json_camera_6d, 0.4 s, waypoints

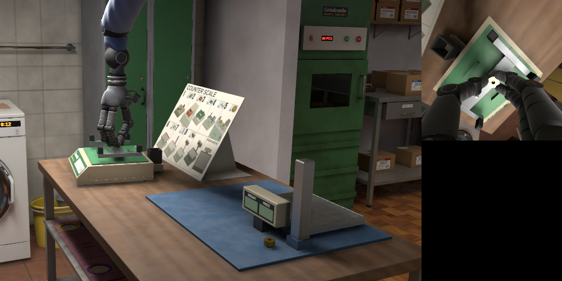R -300 -2 1735, -4 98 21, -52 16 -84, 12, tips 0 -18 176, 15 14 177, -15 18 178. Base. Camera 493, 3 -98 -21
{"arm": {"position": [-0.300, -0.002, 1.735], "rotation": [0.856, 0.135, -0.498, -0.515, 0.159, -0.842], "gripper": 0.012, "thumb": [0.000, -0.018, 0.176], "index": [0.015, 0.014, 0.177], "middle": [-0.015, 0.018, 0.178]}, "base": [0.000, 0.000, 0.000]}

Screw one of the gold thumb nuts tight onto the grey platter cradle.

{"arm": {"position": [-0.299, 0.000, 1.732], "rotation": [0.201, 0.210, -0.957, -0.979, 0.006, -0.205], "gripper": 0.001, "thumb": [0.000, -0.006, 0.171], "index": [0.015, 0.008, 0.175], "middle": [-0.015, 0.005, 0.173]}, "base": [0.000, 0.000, 0.000]}
